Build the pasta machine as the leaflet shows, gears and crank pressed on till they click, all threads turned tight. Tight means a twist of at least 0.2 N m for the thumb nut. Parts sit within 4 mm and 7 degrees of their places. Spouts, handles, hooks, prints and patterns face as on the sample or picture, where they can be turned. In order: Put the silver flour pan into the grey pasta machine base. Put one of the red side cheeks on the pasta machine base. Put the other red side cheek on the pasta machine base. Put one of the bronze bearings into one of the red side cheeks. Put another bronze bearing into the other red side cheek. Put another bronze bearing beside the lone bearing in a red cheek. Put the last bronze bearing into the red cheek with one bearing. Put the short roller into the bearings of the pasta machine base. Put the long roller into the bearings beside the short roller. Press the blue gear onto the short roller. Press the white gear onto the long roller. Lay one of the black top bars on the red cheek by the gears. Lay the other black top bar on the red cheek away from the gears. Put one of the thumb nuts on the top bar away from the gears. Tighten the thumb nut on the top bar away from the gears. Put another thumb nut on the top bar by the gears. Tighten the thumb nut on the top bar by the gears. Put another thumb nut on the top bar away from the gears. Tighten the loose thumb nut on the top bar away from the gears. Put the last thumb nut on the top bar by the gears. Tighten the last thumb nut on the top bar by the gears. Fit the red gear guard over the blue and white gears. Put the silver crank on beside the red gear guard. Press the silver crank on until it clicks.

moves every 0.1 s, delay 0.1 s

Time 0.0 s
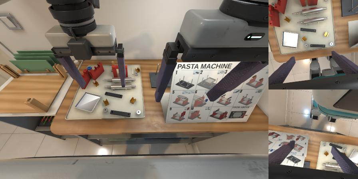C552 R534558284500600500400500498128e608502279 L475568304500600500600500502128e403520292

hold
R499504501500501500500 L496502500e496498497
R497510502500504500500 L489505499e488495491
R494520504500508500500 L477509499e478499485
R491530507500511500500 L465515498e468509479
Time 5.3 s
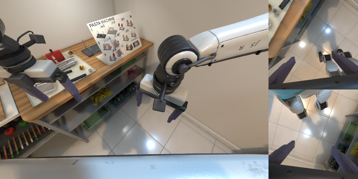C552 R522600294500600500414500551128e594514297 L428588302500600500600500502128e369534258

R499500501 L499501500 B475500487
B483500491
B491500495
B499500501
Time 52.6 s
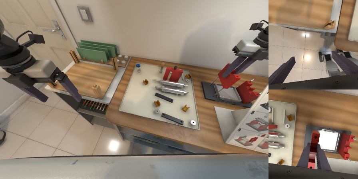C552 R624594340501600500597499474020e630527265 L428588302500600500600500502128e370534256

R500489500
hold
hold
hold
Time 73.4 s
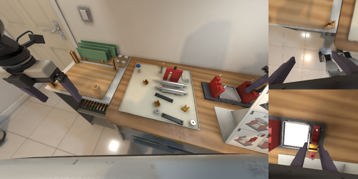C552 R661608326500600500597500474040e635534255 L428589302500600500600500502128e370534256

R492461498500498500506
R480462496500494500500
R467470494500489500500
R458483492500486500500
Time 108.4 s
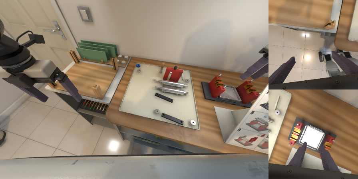C552 R642591335501600500600499506046e632528260 L428588302500600500600500502128e370534256

R459510502500481501500e499498503
R459511502499482500500
R459510502500482500500
R459510502500482501500
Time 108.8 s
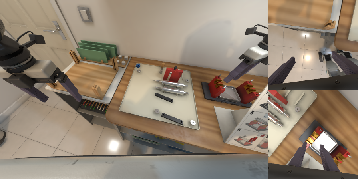C552 R624596336501600500594499534046e632528261 L428589302500600500600500502128e370534256

R459510502500482501500
R459510502500482501500
R459510502500482501500
R459510502500482501500e490496516
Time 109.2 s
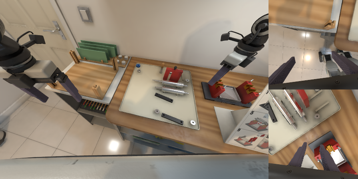C552 R606601336501600500581499558046e630528265 L428589302500600500600500502128e370534256

R458510503500482500500
R459510503500482500500
R459510502500482501500
R459510502500482501500
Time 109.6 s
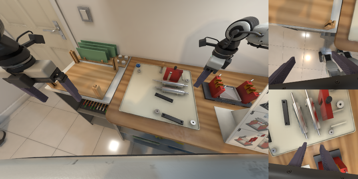C552 R588605337501600500562499579046e625527273 L428589302500600500600500502128e370534256

R459510501500482500500
R460510502500482501500
R463509502500483501500e481498519
R472507502500488500500e484497515
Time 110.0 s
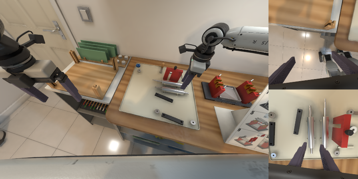C552 R570609338500600500538500593046e617528282 L428589302500600500600500502128e370534256

R482504501500492500500
R492502500
hold
hold
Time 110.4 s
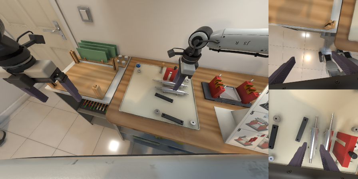C552 R561612339501600500525500597046e612527287 L428589302500600500600500502128e370534256

hold
R499507500
R499516500500499500500
R500524500
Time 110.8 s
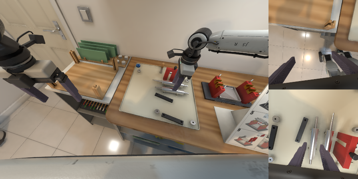C552 R561613339500600500525500597046e612528287 L428589302500600500600500502128e370534256

R500527500
R500522500
R501514501
R500507500
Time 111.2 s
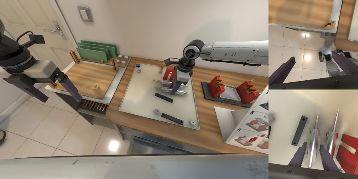C552 R561624339500600500524500597046e611532288 L428589302500600500600500502128e370534256

hold
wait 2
R500499500500500500460
R500500500500500500460
R500500500500500500460
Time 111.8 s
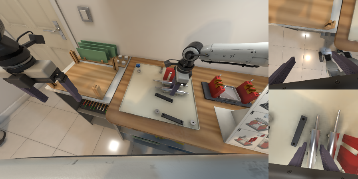C552 R561625339500600500524500597046e611533289 L428589302500600500600500502128e370534256

hold
R500500500500500500469
hold
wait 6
R500491500
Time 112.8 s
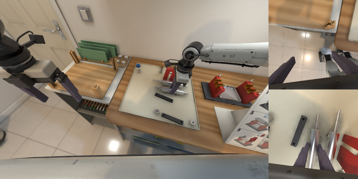C552 R561625339500600500524500597029e611533289 L428589302500600500600500502128e370534256

R500480500
R501464501501501501500
R502451500500503500500
R506446500500507500500e505478491
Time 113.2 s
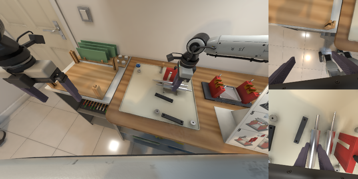C552 R561617338500600500525500597029e612530287 L428589301500600500600500502128e370534256

R510450500500511500500e505478490
R514463500500515500500
R516478500500518500500
R518490500500519500500
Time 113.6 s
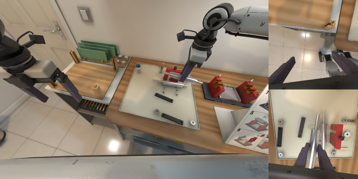C552 R566596339500600500543500590029e615522283 L428589302500600500600500502128e370534256

R518496500500519500500
R518499500500519500500
R517500500500518500500
R517499500500518500500
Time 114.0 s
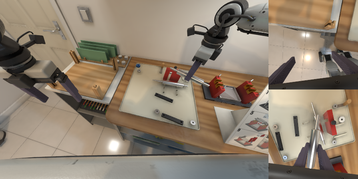C552 R574594339500600500567500574029e619522279 L428589302500600500600500502128e370535256

R517499500500519500500
R517499500500519500500
R517499500500518500500
R518499500500518500500e504498494
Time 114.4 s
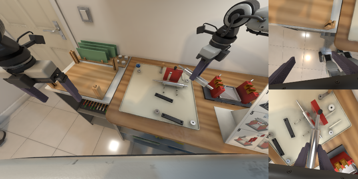C552 R581595339499600500586500552029e622523275 L428589302500600500600500502128e369535256

R518499499499519500500
R517498499500519500500
R517499500500518499500
R517499500500518499500
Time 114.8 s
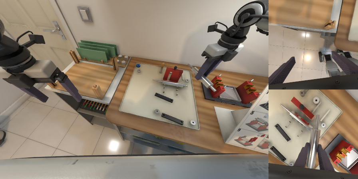C552 R589594338499600500597500525029e624523272 L428589302500600500600500502128e370534256

R517499500500519500500
R517499499500519500500
R517499499500518500500
R518499500500518500500
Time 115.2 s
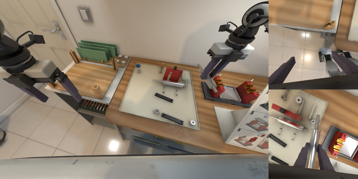C552 R597595338500600500600500496029e626524270 L428589302500600500600500502128e369534256

R517498500500517500500
R510498500500511500500
hold
hold
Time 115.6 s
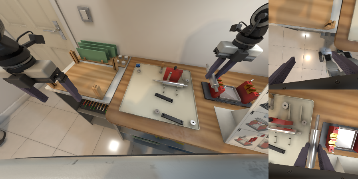C552 R603595338499600500597501476029e628525267 L428589302500600500600500502128e369534256

R499499500
R501499500500501500500
R507499500500508500500
R514499500500515500500e502498496
